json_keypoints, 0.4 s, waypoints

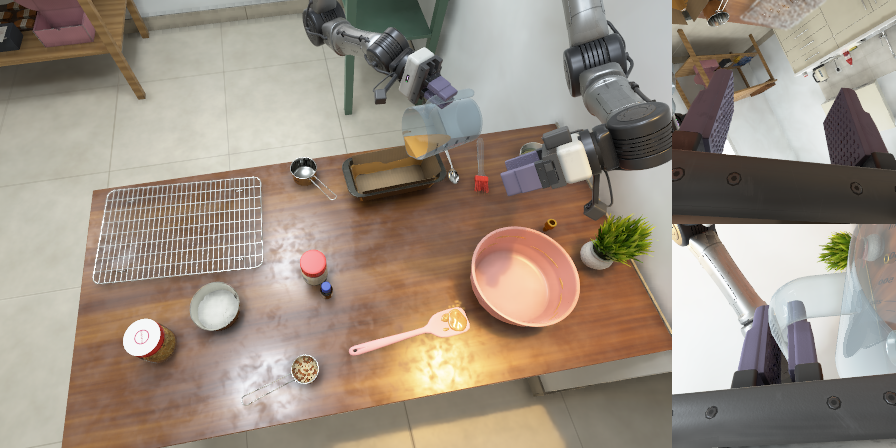R 392 94 277, 65 76 -3, 6 -9 -99, 10. L 623 193 346, 10 -80 -59, 76 -33 57, 70. Base. Camera 1028 -41 896, -45 -7 -89, -14 99 -1
{"right": {"points": [314.0, 3.2, 281.4, 391.6, 95.3, 292.1, 393.3, 92.5, 262.6]}, "left": {"points": [611.2, 289.1, 417.5, 656.9, 178.5, 371.8, 588.9, 208.0, 320.9]}, "base": [0.0, 0.0, 0.000]}

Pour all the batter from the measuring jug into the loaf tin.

{"right": {"points": [273.8, 73.6, 290.9, 352.7, 163.2, 275.4, 358.6, 153.0, 259.3]}, "left": {"points": [611.2, 289.0, 417.3, 656.9, 178.3, 371.6, 588.9, 207.8, 320.6]}, "base": [-0.2, -0.1, 0.000]}
